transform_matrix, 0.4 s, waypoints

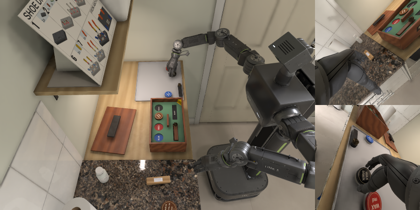R 465 -508 28, 0 0 -100, 59 81 0, 56, tips 13 5 105, 20 74 105, 5 73 105, -8 34 55, -18 33 50. L 468 283 191, 0 0 -100, -97 25 0, 81, tips 13 10 103, 18 -89 104, 3 -90 105, -11 -90 102, -24 -88 86. Base. Camera 705 624 1088, -6 -62 -78, -99 14 -3
right matrix: -0.805 0.593 0.003 0.465 0.593 0.805 -0.003 -0.508 -0.004 0.000 -1.000 0.028; gripper: 0.056; thumb: 0.013 0.005 0.105; index: 0.020 0.074 0.105; middle: 0.005 0.073 0.105; ring: -0.008 0.034 0.055; little: -0.018 0.033 0.050
left matrix: -0.249 -0.968 -0.004 0.468 -0.968 0.249 0.001 0.283 0.000 0.004 -1.000 0.191; gripper: 0.081; thumb: 0.013 0.010 0.103; index: 0.018 -0.089 0.104; middle: 0.003 -0.090 0.105; ring: -0.011 -0.090 0.102; little: -0.024 -0.088 0.086
base: 0.000 0.000 0.000

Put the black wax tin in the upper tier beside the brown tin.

right matrix: -0.806 0.593 -0.003 0.466 0.593 0.806 0.000 -0.506 0.003 -0.002 -1.000 0.024; gripper: 0.031; thumb: 0.013 0.017 0.104; index: 0.020 0.064 0.105; middle: 0.005 0.067 0.105; little: -0.017 0.032 0.049
left matrix: -0.249 -0.968 -0.004 0.468 -0.968 0.249 0.000 0.284 0.001 0.004 -1.000 0.191
